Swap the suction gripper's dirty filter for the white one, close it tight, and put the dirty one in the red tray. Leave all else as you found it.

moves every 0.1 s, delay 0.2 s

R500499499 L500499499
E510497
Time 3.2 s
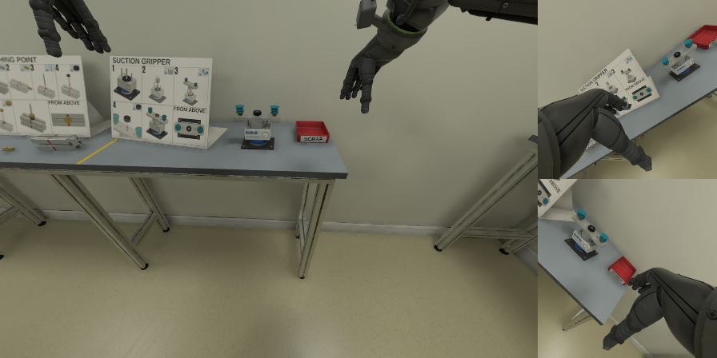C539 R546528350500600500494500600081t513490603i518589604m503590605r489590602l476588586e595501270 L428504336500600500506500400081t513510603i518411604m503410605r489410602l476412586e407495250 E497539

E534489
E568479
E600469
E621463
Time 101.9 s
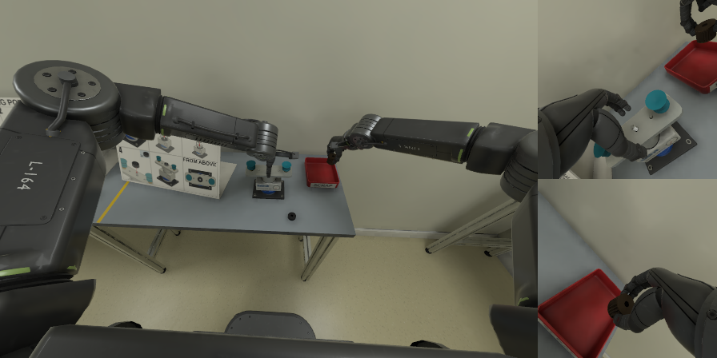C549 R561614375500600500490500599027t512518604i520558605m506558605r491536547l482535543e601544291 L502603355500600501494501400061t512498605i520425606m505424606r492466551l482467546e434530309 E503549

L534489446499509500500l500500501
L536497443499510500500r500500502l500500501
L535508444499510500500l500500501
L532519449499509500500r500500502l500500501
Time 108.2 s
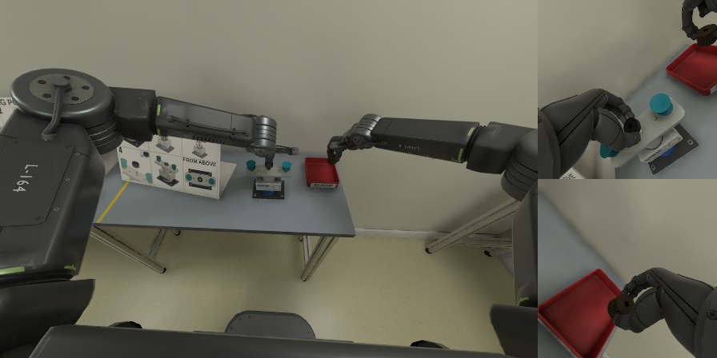C549 R561613375500600500490500599027t512518604i520558605m506558605r491536547l482535543e601544291 L501604356499600501495501400021t513478604i520445605m505445605r492465547l482465543e431535310 E503549

L499507499
L499507499
L499506499
hold
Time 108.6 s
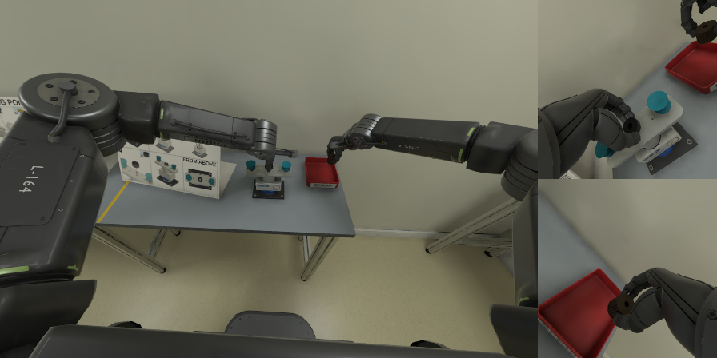C549 R561613375500600500490500599027t512518604i520558605m506558605r491536547l482535543e601544291 L501606356500600500495500400021t513478604i520445605m505445605r492465547l482465543e432536310 E503549

hold
Lt500488497i499506499m500506498r500499500
L500500498t500495499i500503499m500502499
Lt500501500i500500499m500499500r500501500
L500499498i500499500r500501500
Lt500502500i500498500m500499500
Lt500503500i500498500m500498500
L499499499t500505500i500496500m500495500
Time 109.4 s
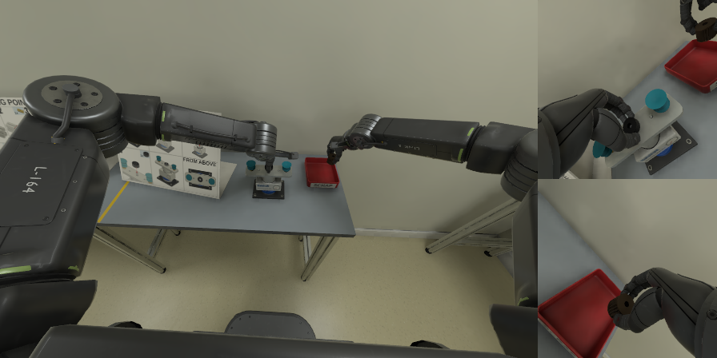C549 R561614375500600500490500599027t512518604i520558605m506558605r491536547l482535543e601544291 L501607356499600500495500400024t512480604i520443605m505442605r492465547l482465543e432537310 E503549

Lt500506500i500494500m500492499r500500502l500500502
Lm500494500r500501505l500501503
Lm500497500r500500504l501502505
L495499504r500500503
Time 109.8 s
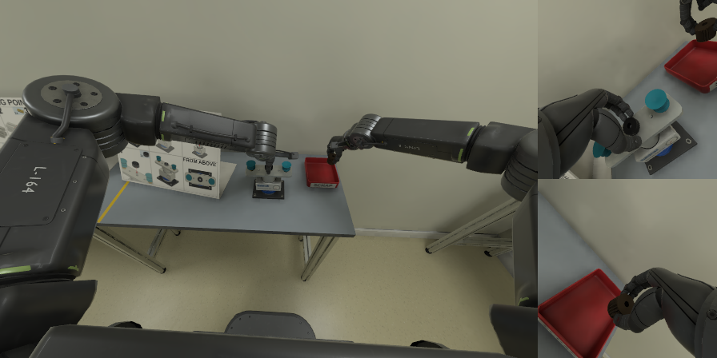C549 R561613375500600500490500599027t512518604i520558605m506558605r491536547l482535543e601544291 L501607356500600501495500400036t512485604i520437605m505435605r492466550l482465545e432537310 E503549

L488499513r500500502l500500502
Rt501514498m499492497 L485500521499500499500l500500501
L488500526r500500502l500500502
L498499525t501498500l500500501e509504503
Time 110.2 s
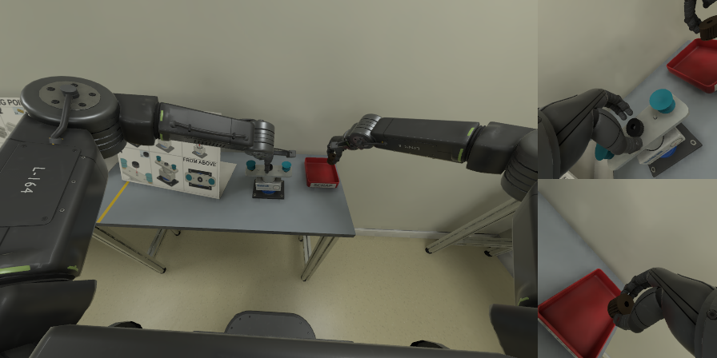C549 R561613375500600500490500599027t512518604i520558605m505557605r491536547l482535543e601544291 L499607360500600500495500400040t512488604i520436605m505435605r492466553l482467548e430537310 E503549

L511499521t502496500r500500502l500500501
L520499511t503496500
L525499499
L522499487t506499501i500499501
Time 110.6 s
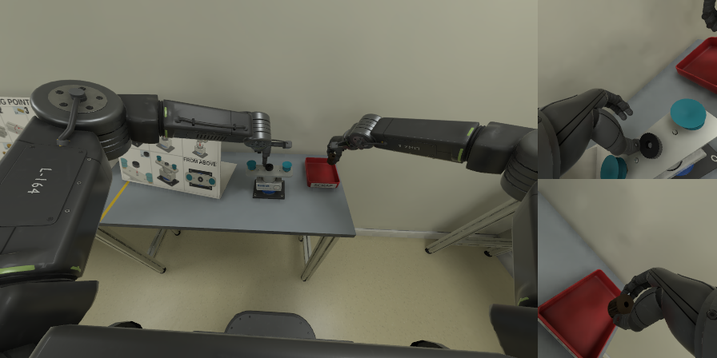C549 R561613375500600500490500599027t512517605i520557605m505557605r491536547l482535543e601544291 L500607367500600499495499400037t509485604i520436605m505435605r492466555l482467550e434539311 E503549

L514500477t506502501
L502500474t505506501
L489500476t502508501
L479500486t500507500e483495496
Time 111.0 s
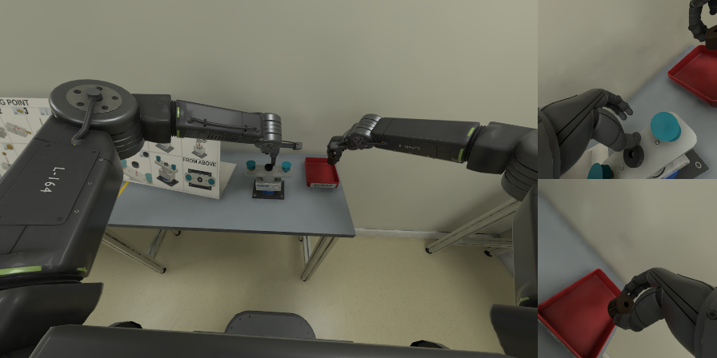C549 R561614375500600500490500599027t512517605i520557605m505557605r491536547l482535543e601544291 L505607362500600499495499400034t516481604i520435606m505435605r492466555l482467550e436538311 E503549

L474500498t498505500
L478500510t496503500
L486500520t495499500
L498500523t495495500
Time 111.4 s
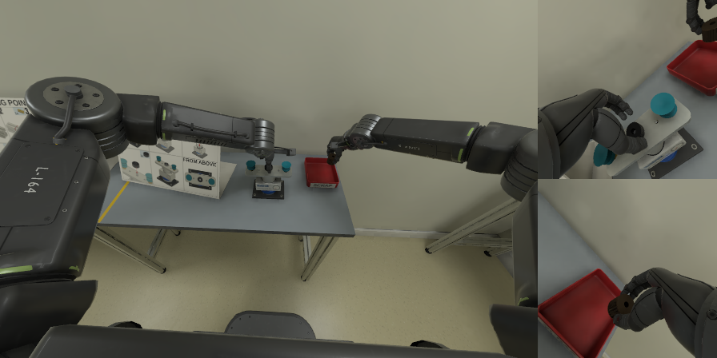C549 R561614375500600500490500599027t512517605i520557605m505557605r491536547l482535543e601544291 L499607360500600500495500400045t516492605i520435606m505435605r492466555l482467550e431537310 E503549

L511499521t498492500
L520499512t501491500
Rt500515496m500493497 L525499499t504493500
L522499487t506496500
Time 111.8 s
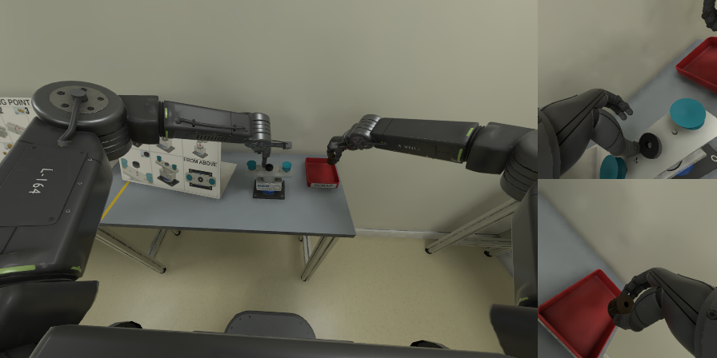C549 R561614375500600500490500599027t512517605i520557605m505557605r491536547l482535543e601544291 L500607367500600499495499400039t507487604i520435606m505435605r492466555l482467550e434539311 E503549

L514499477t507501500e509496501
L502500474t506505501
L489500476t504509501
L479501485t501510501
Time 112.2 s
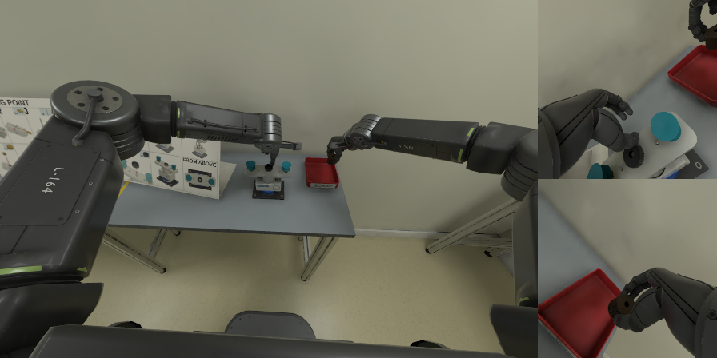C549 R561614375500600500490500599027t511518604i520557605m505557605r491536547l482535543e601544291 L505607362500600500495500400030t515477603i520435606m505435605r492466555l482467550e436538311 E503549

L473500497t498509501
L476500510t495505500
L485500520t493500500
L498500523t495496500
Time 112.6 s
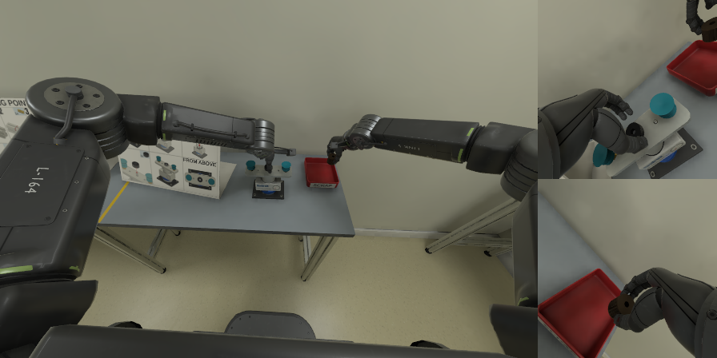C549 R561614375500600500490500599027t511518604i520557605m505557605r491536547l482535543e601544291 L499607360500600500495500400045t517493605i520435606m505435605r492466555l482467550e430538310 E503549

L511500520t497494500
L520500511t500493500e524501505
L525499499t504493500e523500504
L522499487
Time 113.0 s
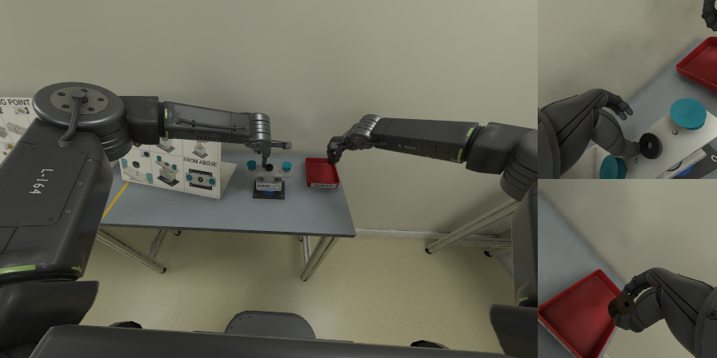C549 R561614375500600500490500599027t511518604i520557605m505557605r491536547l482535543e601544291 L500607367500600499495499400041t506488604i520435606m505435605r492466555l482467550e434539311 E503549

L515500477t508500501
L502500473t507505501
L489500475t505509501
L479500485t501510501
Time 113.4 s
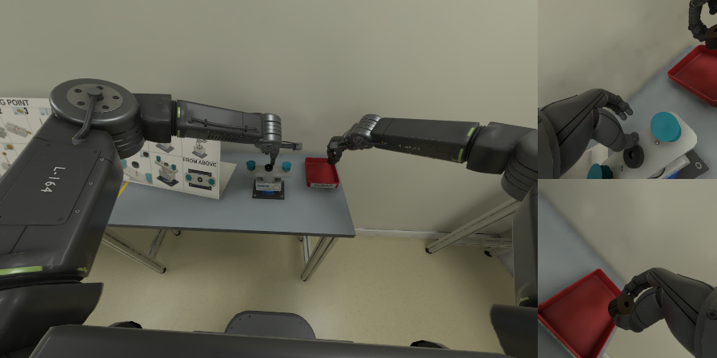C549 R561614375500600500490500599027t511518604i520557605m505557605r491536547l482535543e601544291 L505607362500600500495500400030t515478604i520435606m505435605r492466555l482467550e436538311 E503549

L474500498t498508501
L477500510t496505500e487500497
L485500520t494500500e498501500
L498500523t495496500
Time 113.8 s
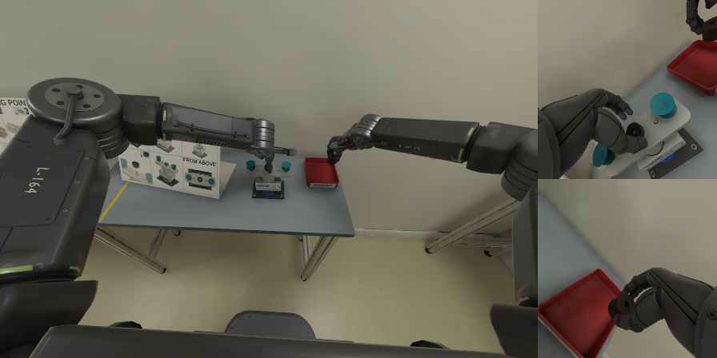C549 R561613375500600500490500599027t511518604i520557605m505557605r491536547l482535543e601544291 L499607361500600500495500400045t517493605i520435606m505435605r492466555l482467550e431538310 E503549

L511499520t497493500
L520499511t501492500
Rt502514497i499492498m501493498 L525499499t503493500
L522499487t507495500
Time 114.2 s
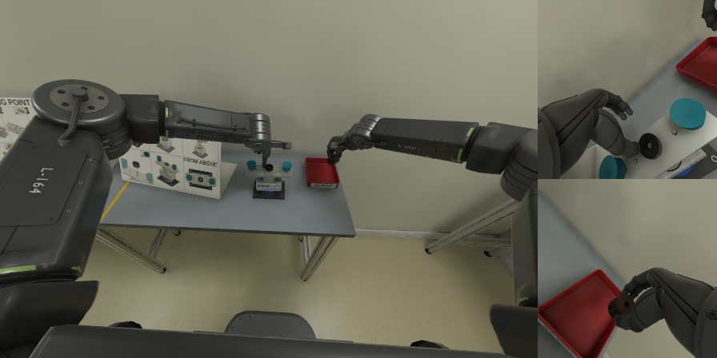C549 R561614375500600500490500599027t511518604i520557605m505557605r491536547l482535543e601544291 L500608367500600499495499400041t506488604i520435606m505435605r492466555l482467550e434539311 E503549

L514500477t508499500
L502500473t507504501
L488501476t505508501
L483500480t501509501e484495496
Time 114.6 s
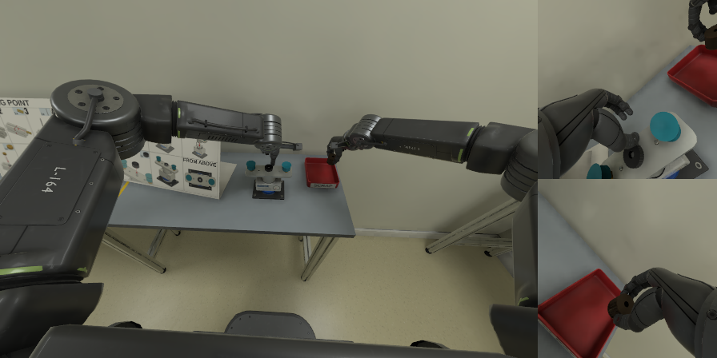C549 R561614375500600500490500599027t512518604i520557605m506558605r491536547l482535543e601544291 L505607362500600500495500400030t515478603i520435606m505435605r492466555l482467550e436538311 E503549

L485499484t498507500e487494496
L491499488t495505500
Lt496502500
Lt497499500
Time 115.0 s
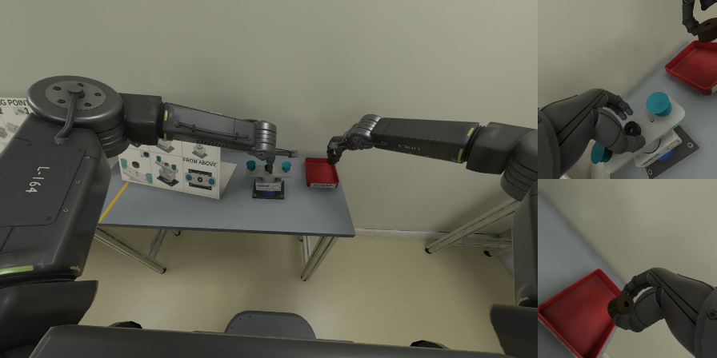C549 R561614375500600500490500599027t512518604i520557605m506558605r491536547l482535543e601544291 L501607357501600500495500400040t515488604i520435606m505435605r492466555l482467550e432536310 E503549

hold
Lt499498500
hold
L498499500
L493499509
L487500518
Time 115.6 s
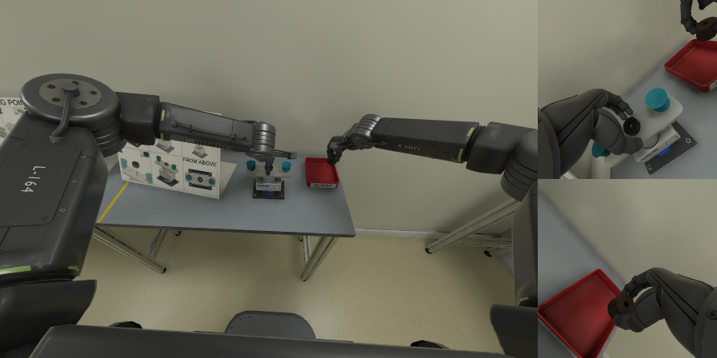C549 R561614375500600500490500599027t512518604i520557605m506558605r491536547l482535543e601544291 L501607356500600500495500400039t513487604i520435606m505435605r492466555l482467550e432536310 E503549

L488500525
L493500526501500500500
L505499523t501495500
L516499517t503493500
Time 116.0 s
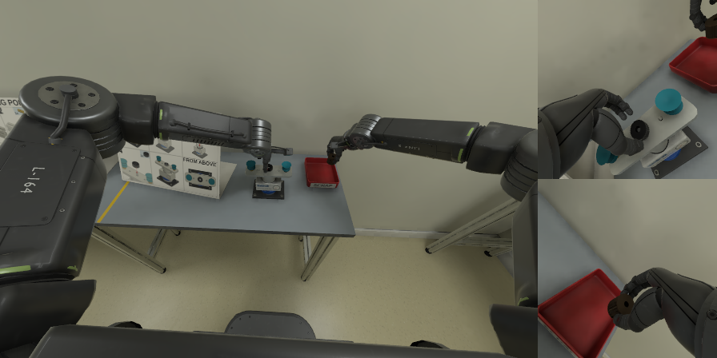C549 R561613375500600500490500599027t512518604i520557605m506558605r491536547l482535543e601544291 L498607362500600499495499400044t511491604i520435606m505435605r492466555l482467550e431538310 E503549

L522499506t503495500
L524499493t506496500e521501504
L517500482e512495501
L508500476t505502501e502494499
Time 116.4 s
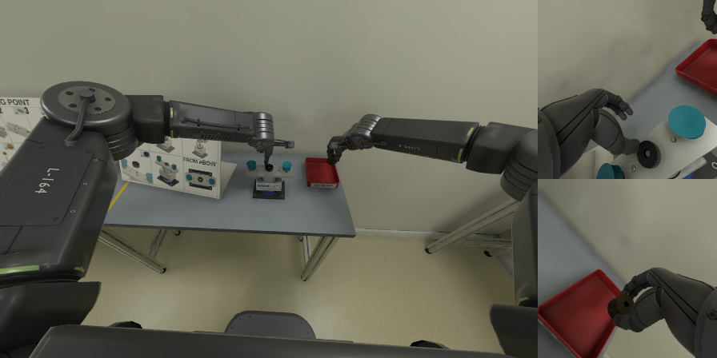C549 R561614375500600500490500599027t512518604i520557605m506558605r491536547l482535543e601544291 L502607367500600500495500400036t510484604i520435606m505435605r492466555l482467550e437539311 E503549

Rt503515497m499494498 L494500476t502504501
L483500482t500505501
L477500493t498505500
L475500504t494504500
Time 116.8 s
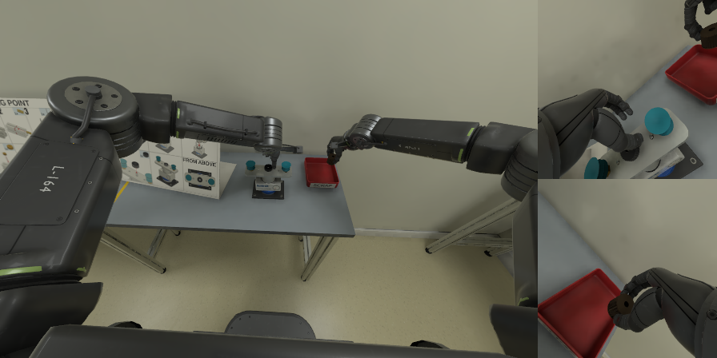C549 R561614375500600500490500599027t513518604i520557605m506558605r491536547l482535543e601544291 L504607361500600501495501400035t518482605i520435606m505435605r492466555l482467550e435537311 E503549

L481500515t491502500
L490500522t489496499
L503500523t492490499
Rt500515497 L515500518t497487499
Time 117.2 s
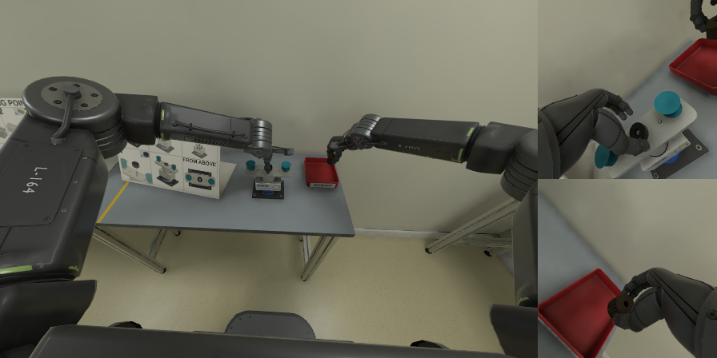C549 R561613375500600500490500599027t513518604i520558605m505557605r491536547l482535543e601544292 L498608362500600500495500400049t514496605i520435606m505435605r492466555l482467550e431538311 E503549

L522499506t501490500e523502505
L523499493t504495500
L516499482
L506499476t505502501
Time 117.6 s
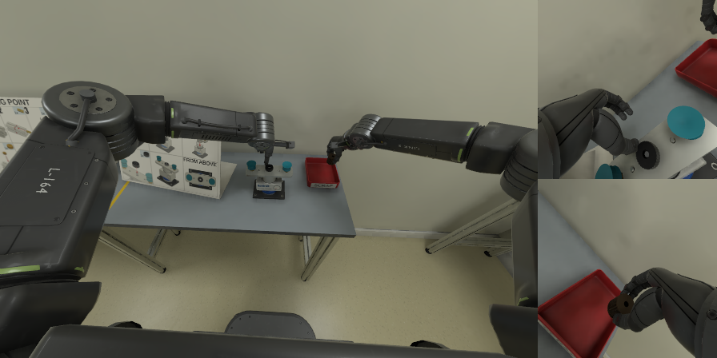C549 R561614375500600500490500599027t512518604i520557605m505557605r491536547l482535543e601544291 L503608367500600500495500400035t508482604i520435606m505435605r492466555l482467550e437539311 E503549

L493500477t504506501
L483500481t502509502
L476501492t498512501
L474501503t494511501
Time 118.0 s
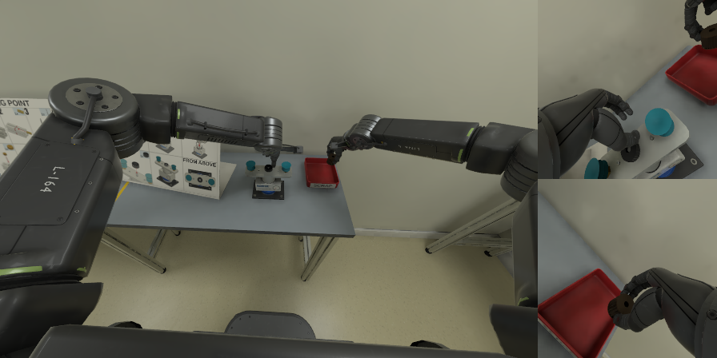C549 R561614375500600500490500599027t512518604i520557605m505557605r491536547l482535543e601544291 L504608361500600500495501400030t517477603i520435606m505435605r492466555l482467550e435538311 E503549

L479500515t490508500e494501499
L489500523t489500500
L503499523t492494500
L515499518t497490500
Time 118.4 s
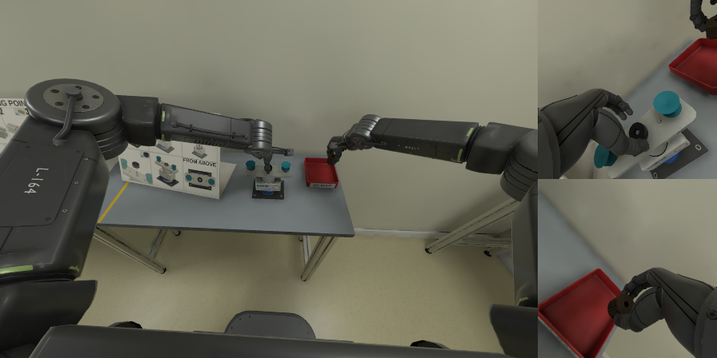C549 R561614375500600500490500599027t512518604i520557605m505557605r491536547l482535543e601544292 L498608362500600500495500400049t514496604i520435606m505435605r492466555l482467550e431538311 E503549

L522499505t501491500
L523499493t505493500
L517499482t507496500
L507500476t508501501
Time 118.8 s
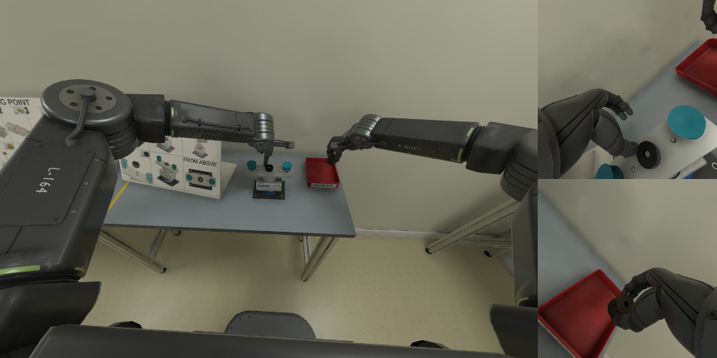C549 R561614375500600500490500599027t512518604i520557605m505557605r491536547l482535543e601544291 L502608367500600500495500400037t504484604i520435606m505435605r492466555l482467550e437539311 E503549

L495501476t507506501e493495498
L483501480t505510502
L476501491t500513502
L474501502t496512501
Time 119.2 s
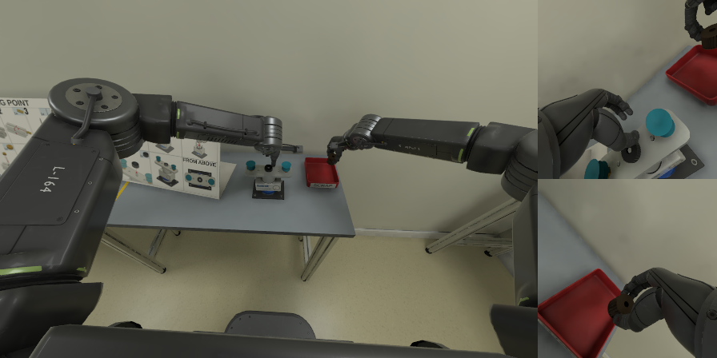C549 R561614375500600500490500599027t512518604i520557605m505557605r491536547l482535543e601544291 L505608361500600500495500400029t517477603i520435606m505435605r492466555l482467550e435537311 E503549

L480501514t492508500
L489501522t490500500
L502500523t490493500
L514500518t494488500
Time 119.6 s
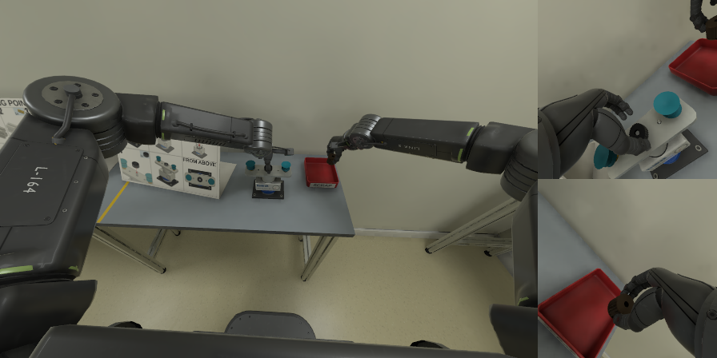C549 R561613375500600500490500599027t512518604i520557605m505557605r491536547l482535543e601544292 L498608362500600500495500400051t517498604i520435606m505435605r492466555l482467550e431538311 E503549

L521499507t500486500
L523499494t506487500e520498503
L517499482t509492500e512495501
L508500475t509498501e504495500
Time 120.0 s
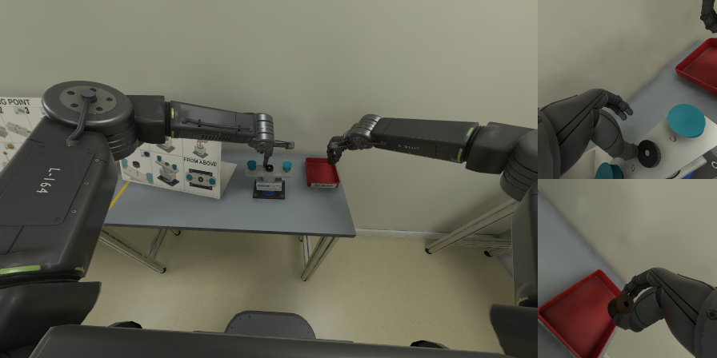C549 R561614375500600500490500599027t512518604i520557605m505557605r491536547l482535543e601544291 L502608367500600500494500400039t504486603i520435606m505435605r492466555l482467550e437539311 E503549

L495500475t508504501
L485500479t505508502
L484500482t501511502
L487500483t496513502
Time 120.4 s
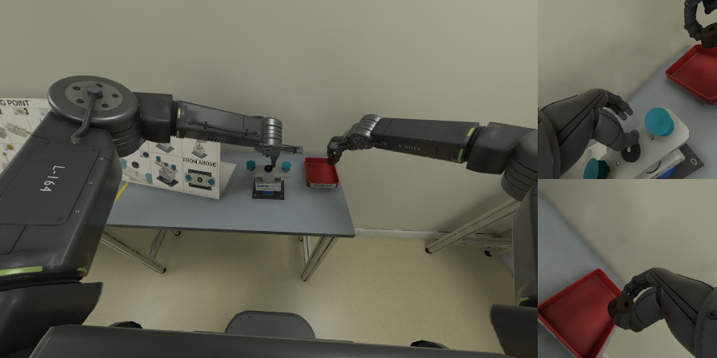C549 R561614375500600500490500599027t512518604i520557605m505557605r491536547l482535543e601544291 L504608361500600501495501400027t518475603i520435606m505435605r492466555l482467550e435537311 E503549

L492500487t491513501
Lt493506500
Lt496500500
Lt499497500
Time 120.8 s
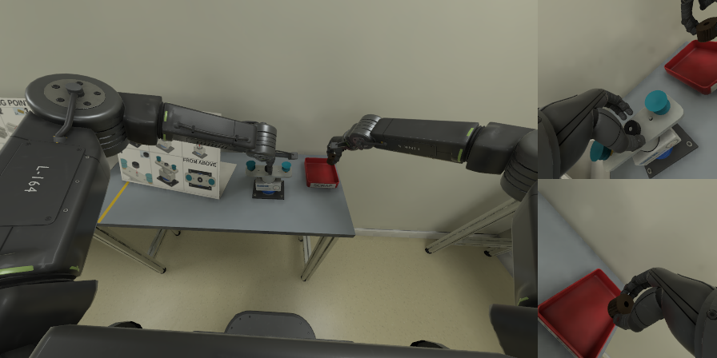C549 R561614375500600500490500599027t512518604i520557605m505557605r491536547l482535543e601544291 L501608357500600501495501400041t515488605i520435606m505435605r492466555l482467550e432536310 E503549

hold
hold
L499500498500484500500
L499500498499468500500e530495504
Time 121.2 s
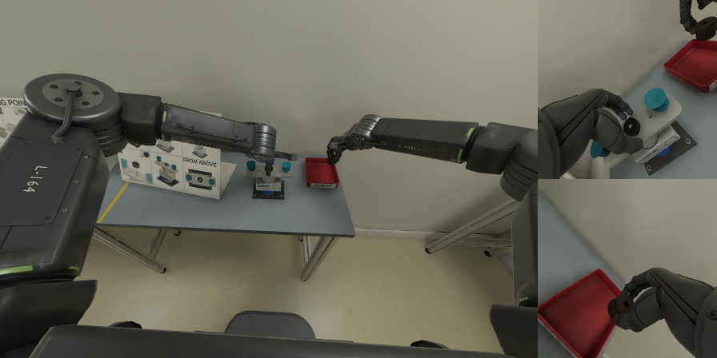C549 R561614375500600500490500599027t512518604i520557605m505557605r491536547l482535543e601544291 L501608356500600500495500400039t513487605i520435606m505435605r492466555l482467550e432536310 E503549

L500500498499456500500e545488503
L500500498500452501500e555479499
L500499499501450501500e559480496
L499498499501452501500e558482493
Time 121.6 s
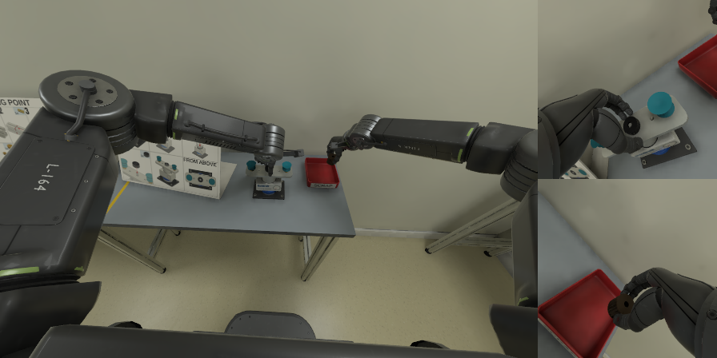C549 R561614375500600500490500599027t512518604i520557605m505557605r491536547l482535543e601544291 L501608356501600499528499404039t513486605i520435606m505435605r492466555l482467550e443533311 E503549

L499498499501465501500
hold
L499498499
Rt500515496m500495499 L498499499500498500500
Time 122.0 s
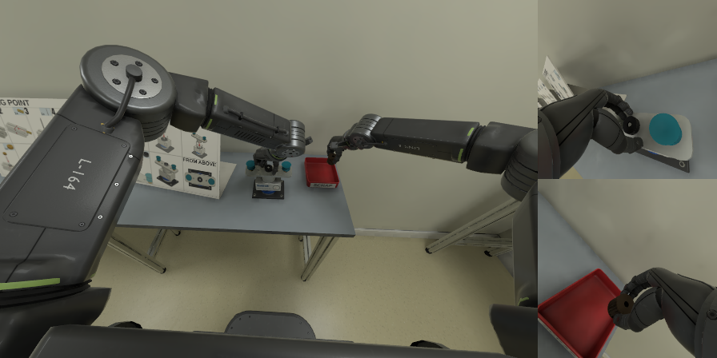C549 R561613375500600500490500599027t512518604i520557605m505557605r491536547l482535543e601544291 L501608356500600500569500428039t513486605i520435606m505435605r492466555l482467550e457528309 E503549

hold
hold
Lt500494500i500507500m500505500
Lt500489500i500512500m500511500
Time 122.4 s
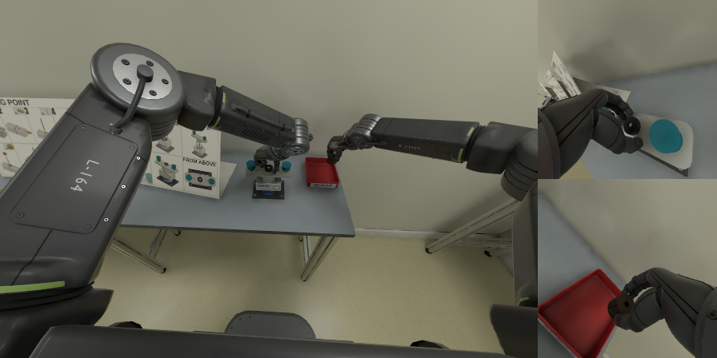C549 R561613375500600500490500599027t511518604i520557605m506558606r491536547l482535543e601544291 L501608356500600500572500431039t513486605i520435606m505435605r492466555l482467550e458528309 E503549

Lt500488500i500509500m500512500
Rt503514497m500493498 Lt500496500i499507499m500505500
Lt500495498i499506498m500502499
Lt502481493i498512496m500508496r500500498l501500499
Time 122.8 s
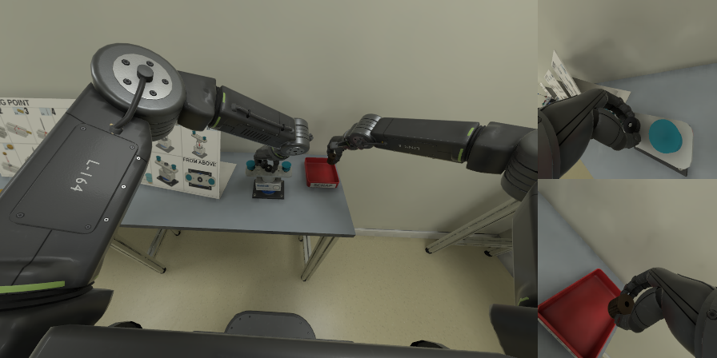C549 R561613375500600500490500599027t511518604i520557605m506558606r491536547l482535543e601544291 L501608356500600500572500430022t513478605i521443606m505443606r492466555l482467550e458528309 E503549

Lt503468486i497518494m500514493l501500498
Lt504465484i497520493m500516493r500500497
L499499498500506500500i497521492l500500498e498497499
L499499499500518500500m499516493r500500498l500500498
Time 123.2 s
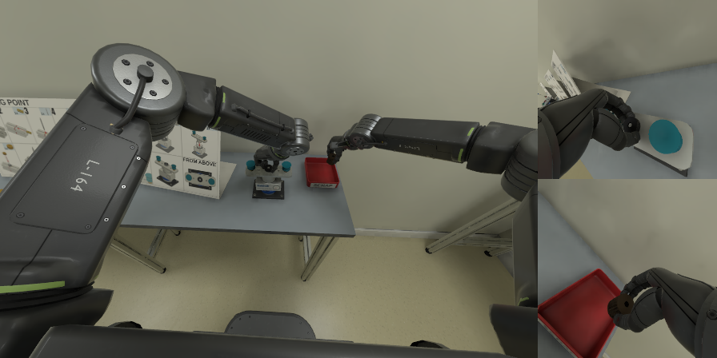C549 R561614375500600500490500599027t512518604i520557605m506558606r491536547l482535543e601544291 L501608356500600500572500430020t513476604i520444606m505444605r492466554l482467548e458528309 E503549

L499499499500530500500r500500498
L499499499500537499500r500500498l500500498
L499499499500535499500e466503503
L499499498500527499500t503466483r500500498l500499498e469509504
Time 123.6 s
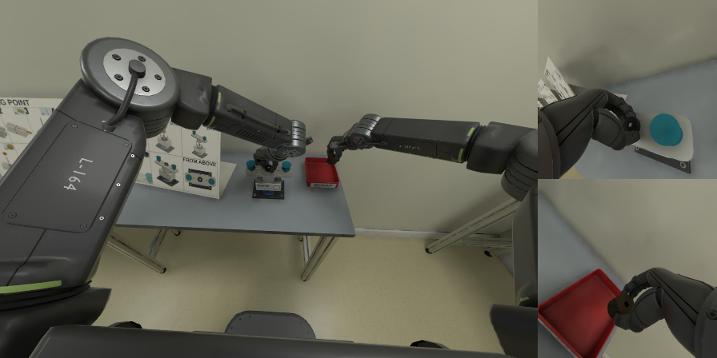C549 R561613375500600500490500599027t512518604i520557605m506558606r491536547l482535543e601544291 L501608356500600500556500417019t513476604i523445606m505445605r492466551l482467546e453526309 E503549

L500499498500520500500e475513504
L500499499500515500500
L500499499500514500500t500467484r500499498l500499499
L500499499500513499500
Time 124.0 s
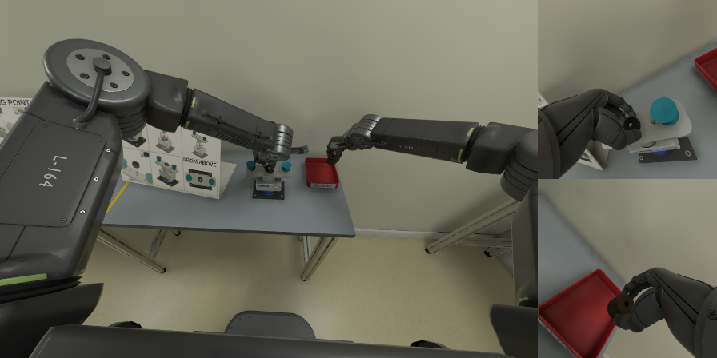C549 R561614375500600500490500599027t512518604i520557605m506558606r491536547l482535543e601544291 L501608356500600500528500404018t516476604i523445606m504445604r492466549l482466544e444528309 E503549

L499499499500514500500
L499499498500514500500
L499499498500514500500t498467484i494518493r499499499l500500499
L499499498500513499500
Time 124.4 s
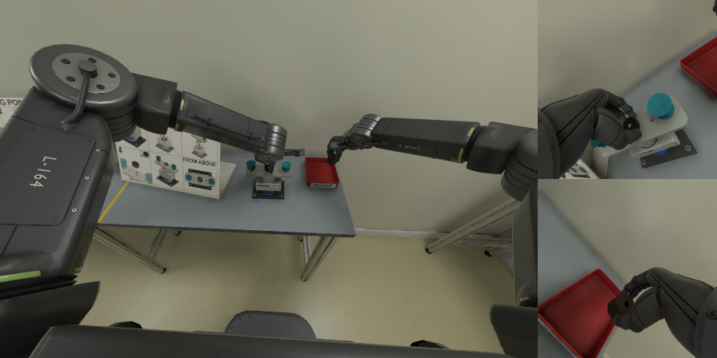C549 R561613375500600500490500599027t512518604i520557605m506558606r491536547l482535543e601544291 L501608356500600500514500401017t517476604i523447605m504445605r492465548l482465543e440528309 E503549

L499499498500513499500
L498499498500513500500t496468484r500499500
L498499498500518500500
L498499498500526500500t494469484i499520492e483501497
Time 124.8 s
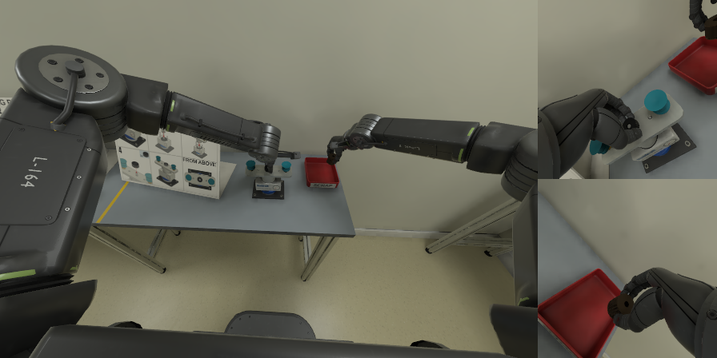C549 R561614375500600500490500599027t512518604i520557605m506558606r491536547l482535543e601544291 L501608356500600500499500400018t518475604i518445606m504444605r491465547l482465542e437529309 E503549

L498499498500529499500
L498499498500525499500
L498499499500520499500t492469484m501516492
L499499499500494500500i496517493m501517492
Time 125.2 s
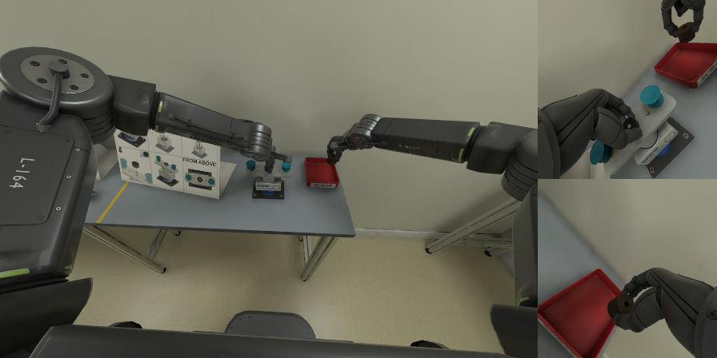C549 R561613375500600500490500599027t512518604i520557605m506558606r491536547l482535543e601544291 L501608356500600500473500404017t519475604i521446606m504445605r491464547l482465542e431529308 E503549

Lt492470485i497513495m500519491
L496499500
hold
Li497510496m497519492
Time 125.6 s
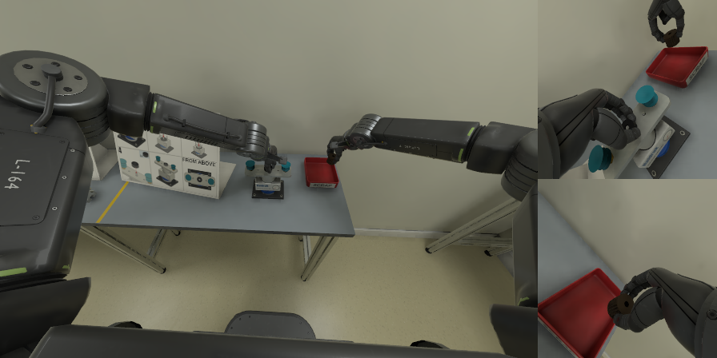C549 R561613375500600500490500599027t512518604i520557605m506558606r491536547l482535543e600544291 L502608356500600500472500404014t516474603i521451604m507443605r491464547l482465542e431530308 E503549

Lt495482493i498506498m498511496
Lt500498500i500501500m500501500
L495498500t500501500i500499500m501500500
Lt500501500i500499500m501499500
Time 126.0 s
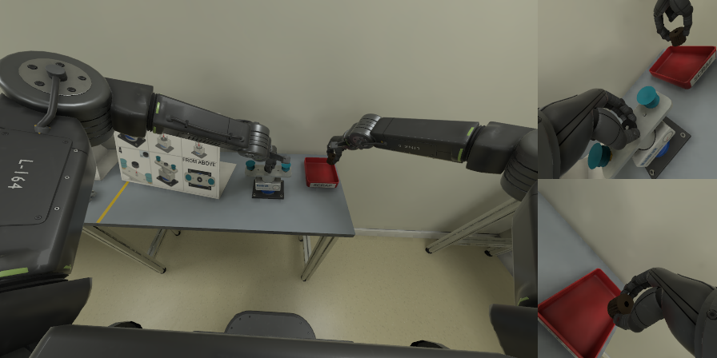C549 R561613375500600500490500599027t512518604i520557605m506558606r491536547l482535543e600544291 L502608356500600500474500403015t515474604i521450605m506442605r491464547l482465542e431530308 E503549

L496498500t499501499i500499499m501498499
Lt498502499i500499499m500498499
Lt497508500i500491500m499493500r500500501l500500501
L498499499t496510500i498487500r500500503l501502504
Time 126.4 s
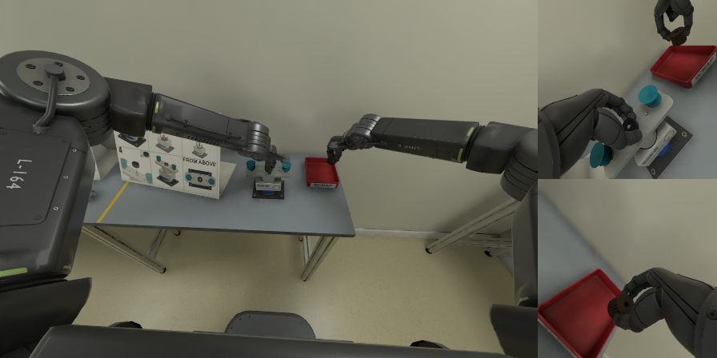C549 R561613375500600500490500599027t512518604i520557605m506558606r491536547l482535543e601544291 L502608356500600500474500403022t517478604i523447605m508440605r491464547l482465542e432529308 E503549

Lt497508501i497487500m498496500r500503504l500501503
Lt498503501i498495500m499500500r500502505l501501505
L500499499500498500500i499500500m499501500r500500503l500501503
L500499499500483500500t500499500r500500503l501501503e514497502
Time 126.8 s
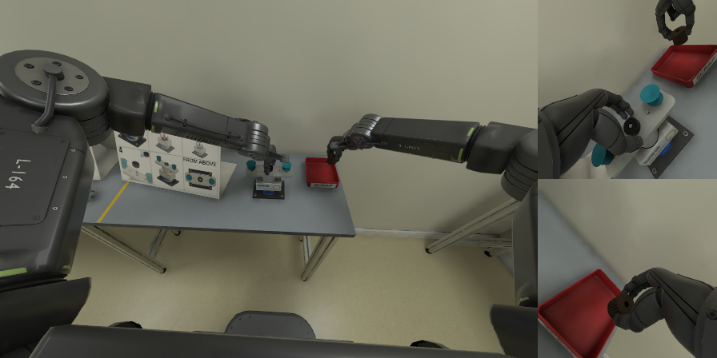C549 R561613375500600500490500599027t512518604i520557605m506558606r491536547l482535543e601544291 L501608356500600500474500403041t513487604i521433605m506434605r492466550l482466546e432529308 E503549

L500500499500465500500i500502500
L500500499500451501500r500501502l500500502
L500500499500444501500l500500501
L500500499500442501500r500500501e549506505
